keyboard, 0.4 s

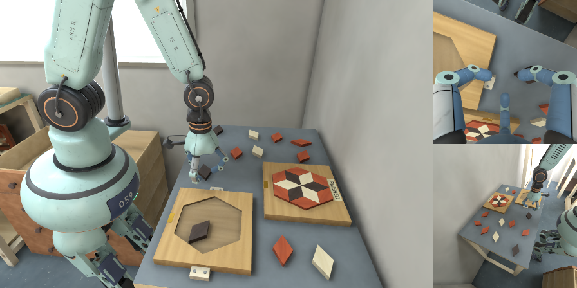R -50 462 582, -1 100 -1, 32 1 95, 48, tips 0 -32 132, 28 16 133, -28 16 133. Base. Camera 509, -1 53 85, 100 2 0

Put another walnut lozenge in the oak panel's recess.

> f3 w52 e4
